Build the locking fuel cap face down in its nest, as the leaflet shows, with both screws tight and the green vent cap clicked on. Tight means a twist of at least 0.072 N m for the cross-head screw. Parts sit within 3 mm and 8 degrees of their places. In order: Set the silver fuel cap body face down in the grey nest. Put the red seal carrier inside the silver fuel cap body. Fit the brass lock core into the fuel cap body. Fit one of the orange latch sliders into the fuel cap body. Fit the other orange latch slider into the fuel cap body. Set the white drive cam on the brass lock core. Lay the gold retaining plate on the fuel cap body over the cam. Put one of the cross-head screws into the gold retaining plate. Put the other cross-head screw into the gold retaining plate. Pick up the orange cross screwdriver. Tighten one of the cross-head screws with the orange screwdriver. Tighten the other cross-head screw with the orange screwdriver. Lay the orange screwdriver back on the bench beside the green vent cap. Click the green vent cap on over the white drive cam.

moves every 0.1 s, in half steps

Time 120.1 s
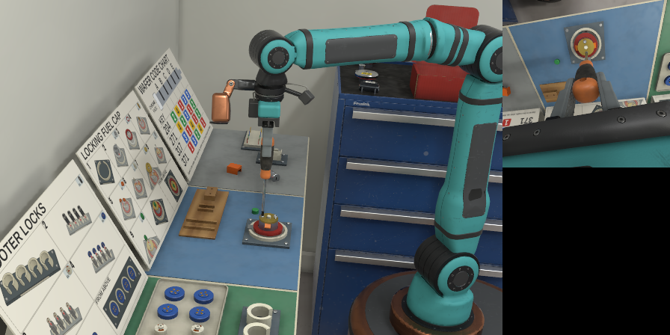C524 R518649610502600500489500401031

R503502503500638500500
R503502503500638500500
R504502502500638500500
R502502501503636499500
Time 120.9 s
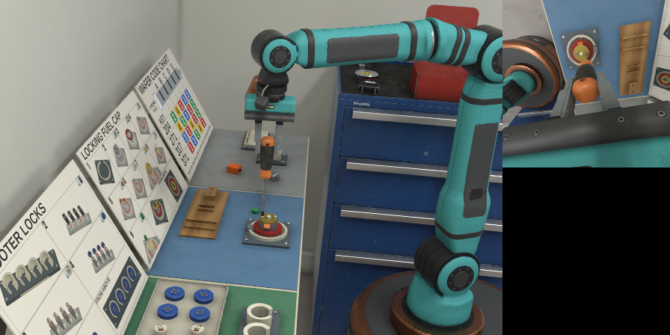C524 R518649610500600498401500512031

hold
R502502501501520498500
hold
hold
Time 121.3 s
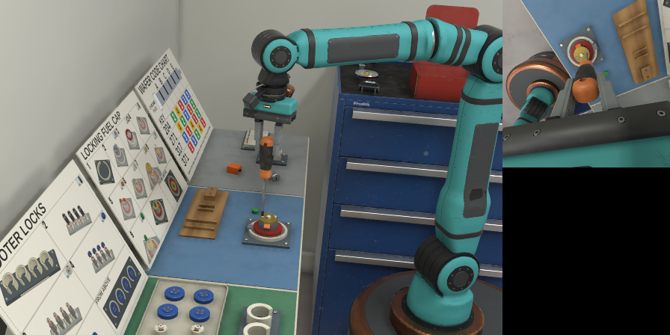C524 R518649610500600498406500534031

R502500501503492499500
R502498501503482499500
R502492501500478500500
R504484502500480500500
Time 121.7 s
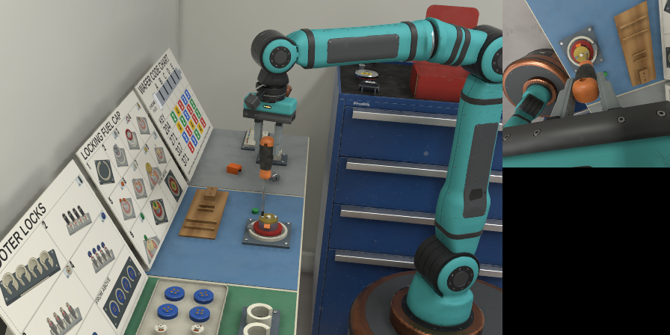C524 R518649610500600499404501527031

R503476503500478500500
R502474501500468500500
R502480501500436500500
R504486500500406500500
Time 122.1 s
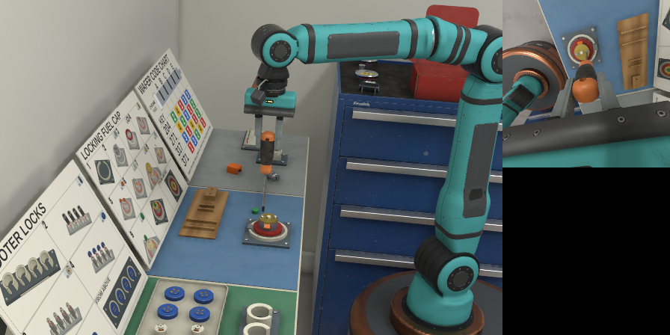C524 R518646610501600499401501513031

R509492500500384500500
R509494500499376502500
R511496501499376502500
R509496500499374502500
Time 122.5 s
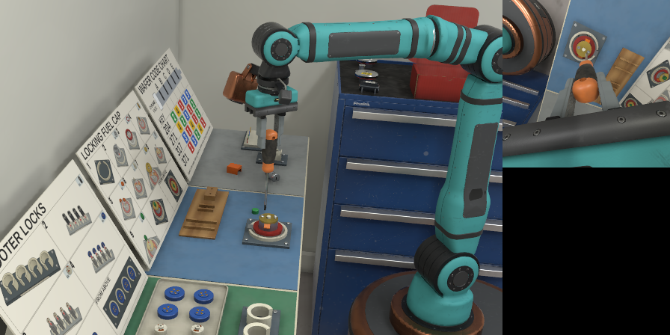C524 R519645610502600499414501449031

R509496500499376502500
R510496498499374502500
R512494499500374500500
R512494499500374500500
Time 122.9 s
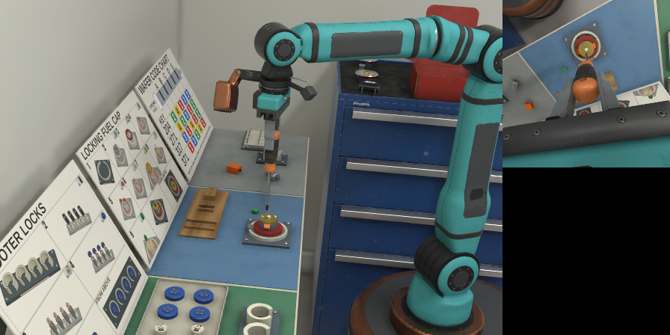C524 R520645610501600500480501402031

R510494498500374500500
R510496498498374499500
R512496499500374500500
R511496501500376500500
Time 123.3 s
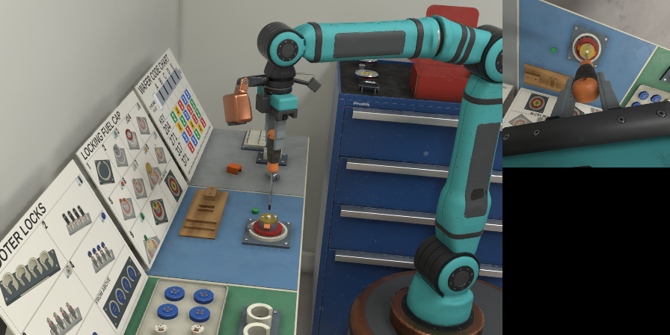C524 R522644609501600501552501414031

R511494501500376500500
R511494501498374499500
R512496499498374499500
R512496499500374500500
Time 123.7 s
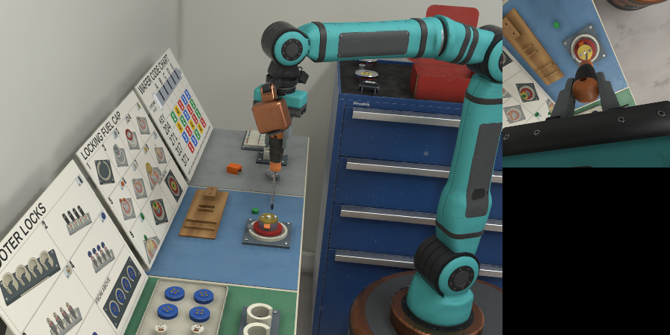C524 R523644609500600501593500463031

R511496501500374500500
R511496501500374500500
R511496501500374500500
R511496501500382500500
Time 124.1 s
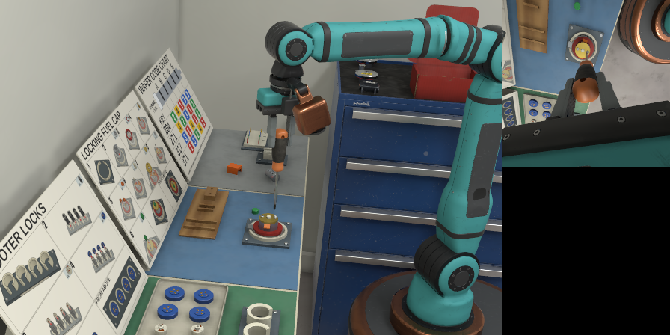C524 R525644609499600501593500536031

R508496502500416500500
R504496502500456500500
R502496501
hold
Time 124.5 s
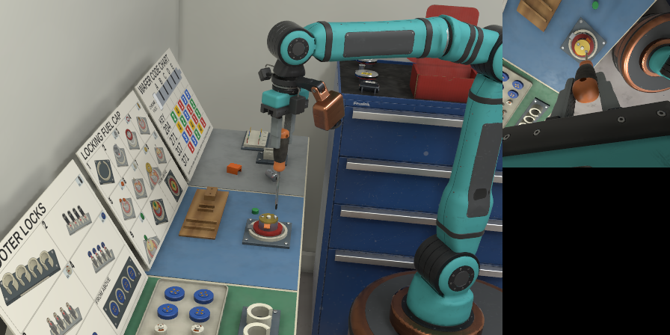C524 R526643609499600500567501574031

hold
R502498501500498500500
hold
R502504501500504500500
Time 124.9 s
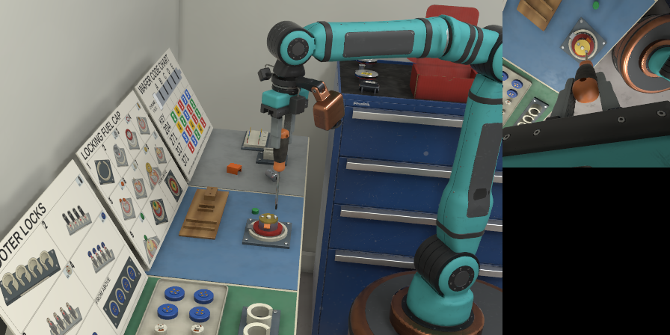C524 R526643609499600500567500574031

R503512499502516501500
R503520499502526501500
R503520499502530501500
R502518501500530500500
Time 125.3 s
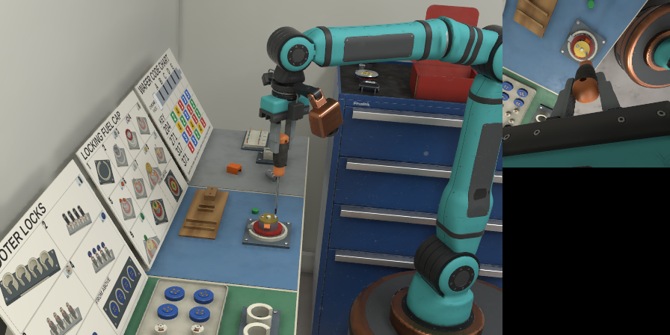C524 R526646609499600501575500566031

R502514501499530502500
R502510501499548502500
R502504501500580500500
R500504500500610500500
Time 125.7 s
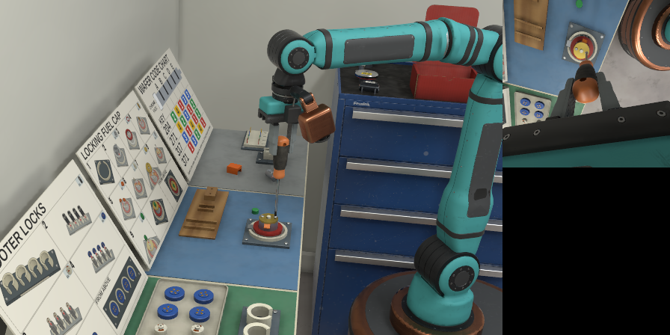C524 R526648608499600501593501536031

R499504502500626500500
R499504502500630500500
R501504503500632500500
R501504503500632500500
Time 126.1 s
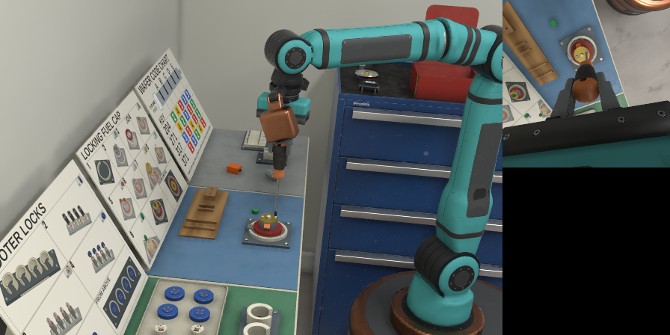C524 R525648609501600501592500461031

R502504501500632500500
R502504501500632500500
R502502501500632500500
R502502501500632500500
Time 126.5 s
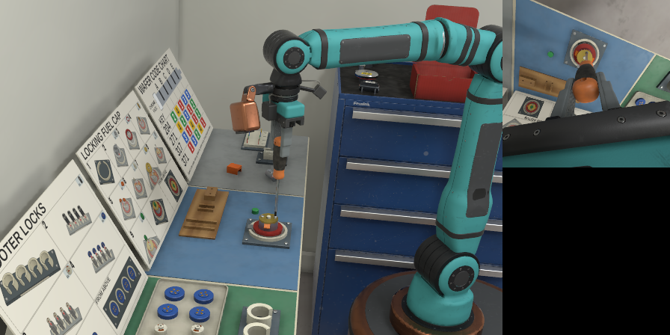C524 R525648609502600501538500408031

R504502502500630500500
R504502502500630500500
R504502502500630500500
R502502501500632500500
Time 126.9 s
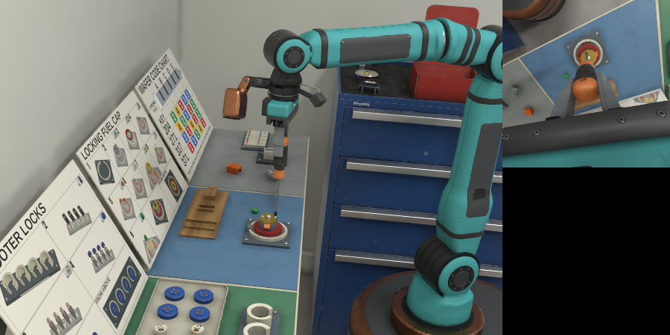C524 R525648609501600499463500407031

R502502501501632498500
R502502501501632498500
R502502501500632500500
R504502500502630501500
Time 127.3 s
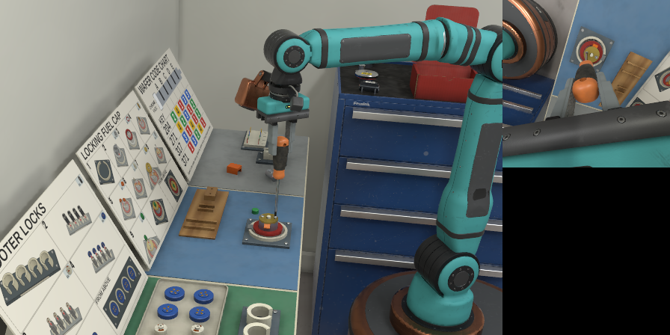C524 R526648609501600498409500460031

R504502500502630501500
R503502499501630498500
R502502501501632498500
R502502501501608498500
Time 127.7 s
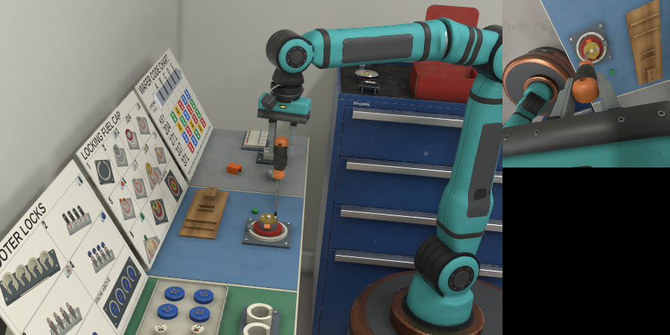C524 R526648609500600498406500534031

R502502501500568500500
hold
hold
hold
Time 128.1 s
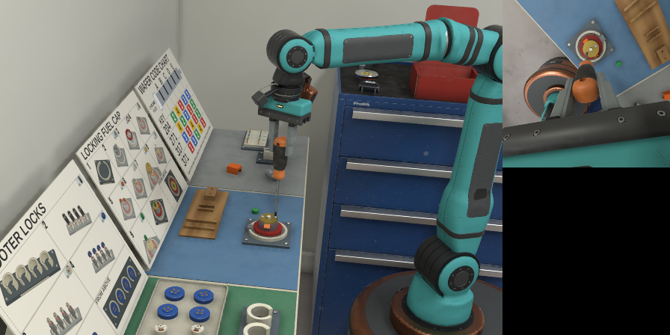C524 R526648609499600498415500553031

hold
R502496501
R502492501502492501500
R502490501502452501500
R502492501502408501500
R500494500500374500500
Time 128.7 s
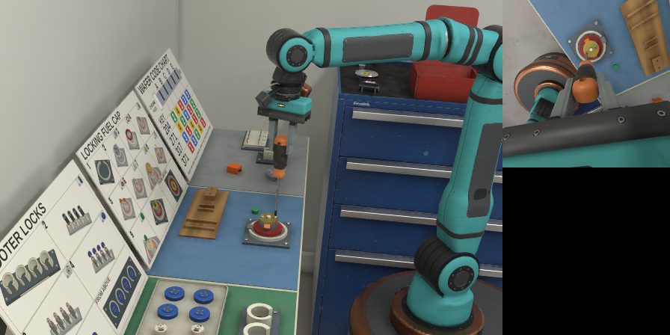C524 R526648609500600499405500533031

R500496500500364500500
R500496500500362500500
R502498501501360503500
R502498501499358502500
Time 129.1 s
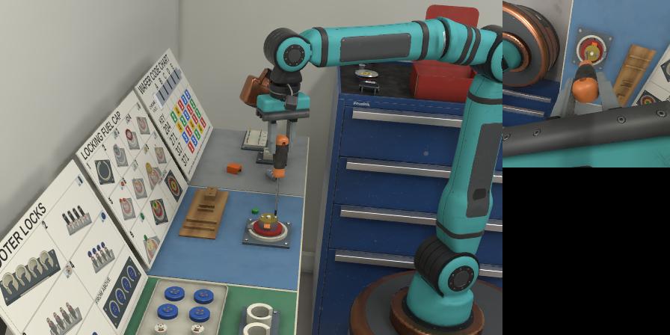C524 R525647609501600499411501454031

R502498501499358502500
R502496501500358500500
R502498501500360500500
R503498499500360500500
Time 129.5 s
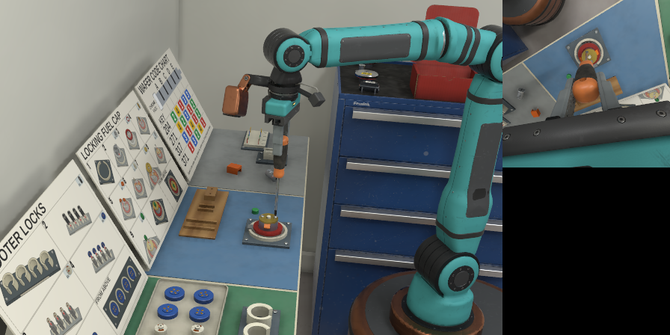C524 R525647609502600500475501403031

R503498499500360500500
R503498499500360500500
R502496501500358500500
R502498501500358500500
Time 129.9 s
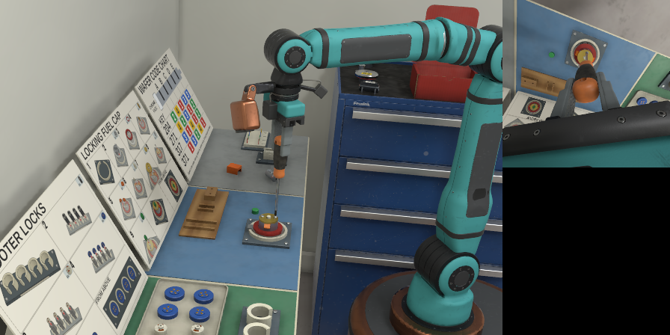C524 R525648609501600502554501416031

R502496501500358500500
R502498501500360500500
R502496501500360500500
R504498502500360500500
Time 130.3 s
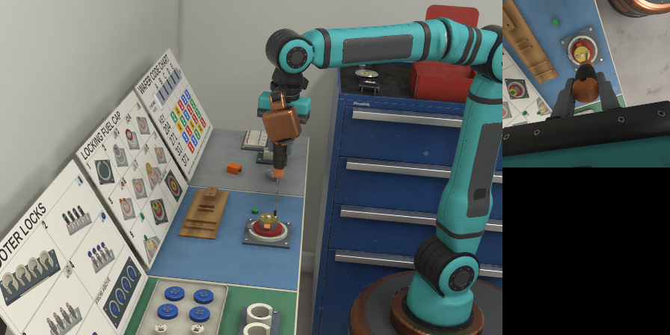C524 R525648609499600502599501484031

R504498502500358500500
R504498502500358500500
R502496501501358498500
R502496501503362499500
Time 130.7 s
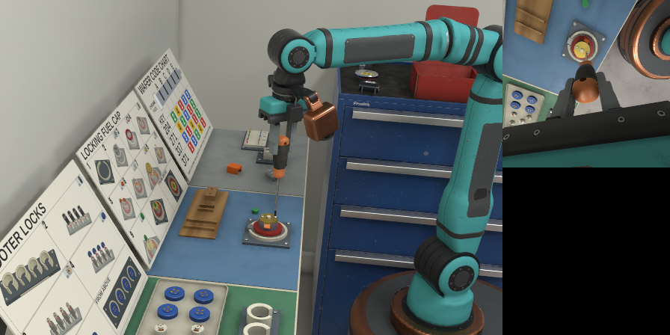C524 R526648609498600501578501563031

R502498501502368501500
R502502501502406501500
R502506501500454500500
R502506501500524500500
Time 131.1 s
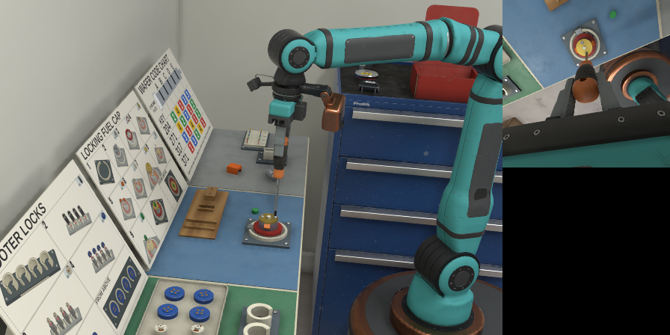C524 R526648609498600500530500595031

R502504501500580500500
R502504501500618500500
R500504500500636500500
R500502500500640500500
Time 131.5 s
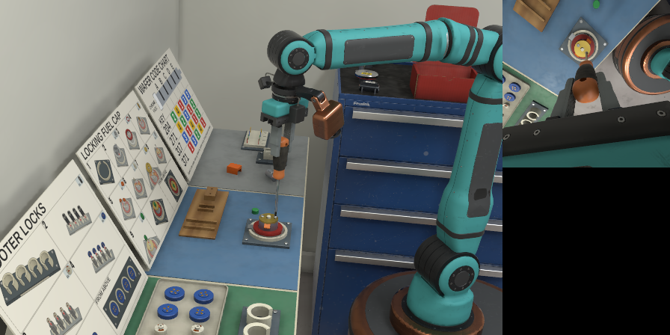C524 R526648609499600501574500567031

R500502500500642500500
R502502501500642500500
R501502503499644502500
R501502503499644502500
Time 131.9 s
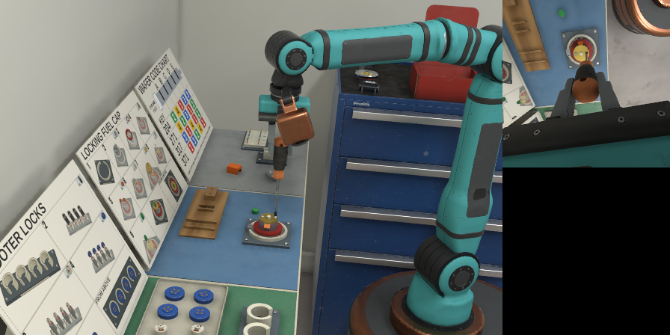C524 R525648608500600502599500490031

R501502503499644502500
R501502503500642500500
R502502501500642500500
R502502501500642500500
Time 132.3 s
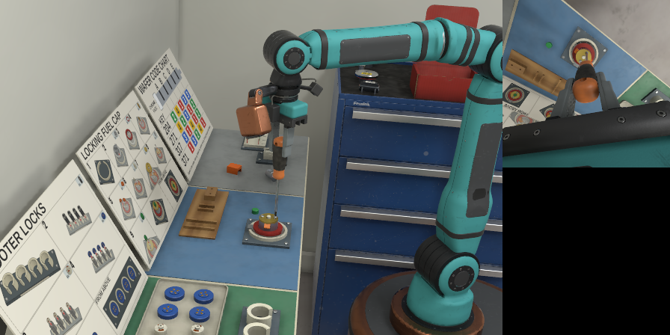C524 R525648609502600501559500419031

R504502502502644501500
R504502502502644501500
R504502502502642501500
R504502502500642500500
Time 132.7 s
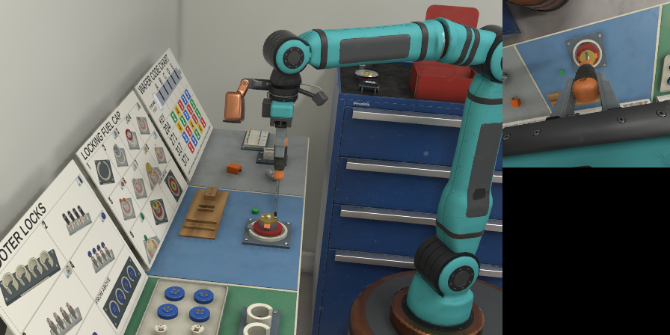C524 R525648609502600500480500402031

R504502502500642500500
R504502502500644500500
R502502501500644500500
R502502501500642500500
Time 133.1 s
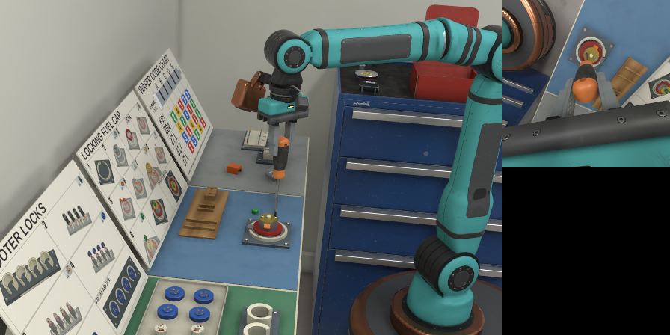C524 R526648609501600498414500449031

R502502501501642498500
R503502499500642500500
R503502499500640500500
R503502499502606501500
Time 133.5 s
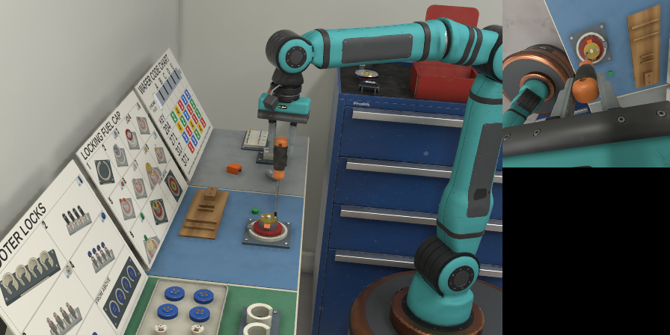C524 R526648609499600498404500529031

R502502501500560500500
hold
hold
hold
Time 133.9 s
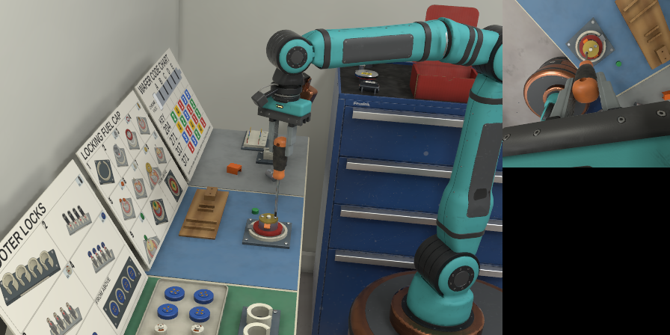C524 R526649609499600498415500553031

R502496501
R502492501502494501500
R502490501502454501500
R502492501502410501500
R502494501502374501500
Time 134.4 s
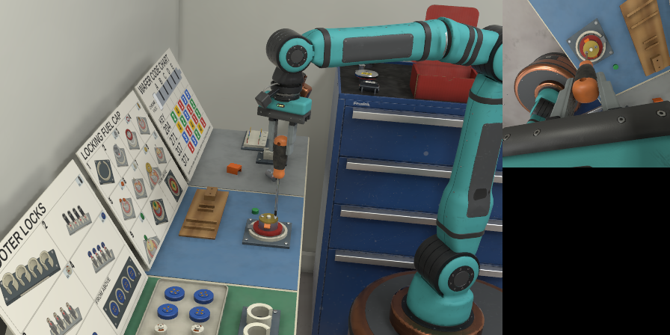C524 R526648609500600499406500533031

R500496500500362500500
R500496500500360500500
R502498501500360500500
R502498501499360502500
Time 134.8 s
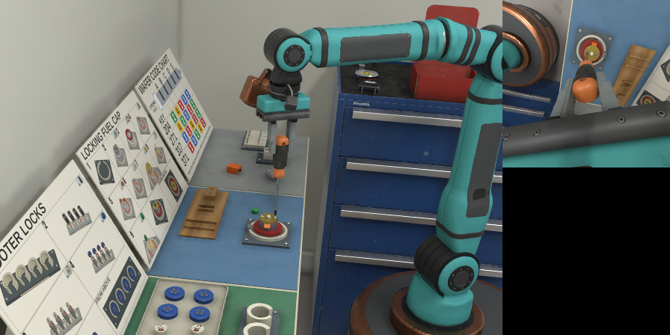C524 R525648609501600499411501454031

R502498501499358502500
R502498501499358502500
R502498501500358500500
R503498499500360500500
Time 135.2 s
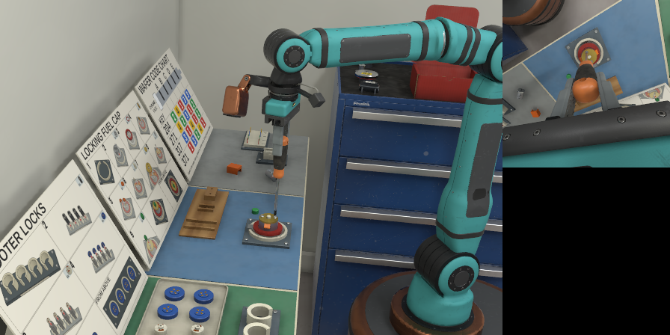C524 R525648609501600500475501403031

R503496499500360500500
R503496499500360500500
R502496501500358500500
R502498501500358500500
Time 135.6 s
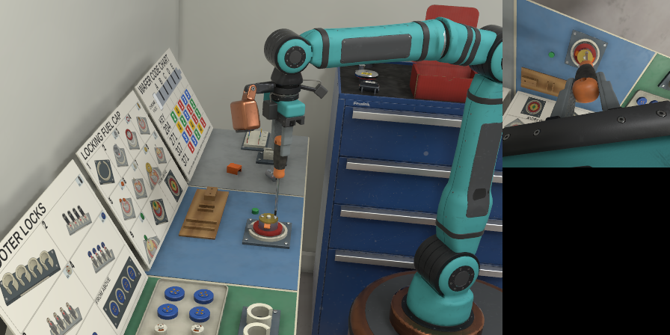C524 R525648609501600502554501416031

R502498501500358500500
R502498501500360500500
R502498501500360500500
R502498501500360500500
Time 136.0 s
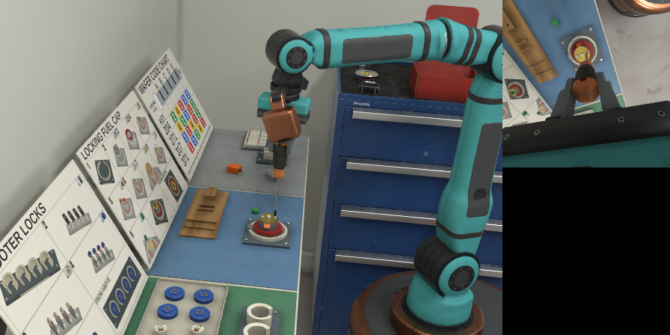C524 R525648609499600502599501484031

R504498500500358500500
R504496502500358500500
R504496502502360501500
R502496501502362501500
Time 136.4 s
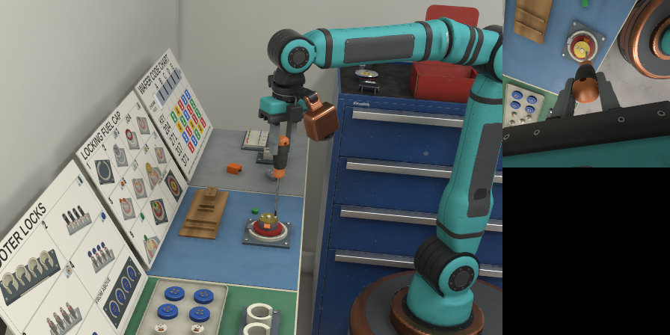C524 R526648609498600500578501562031

R502498501502368501500
R502502501503404499500
R502508501501452498500
R502508501500524500500
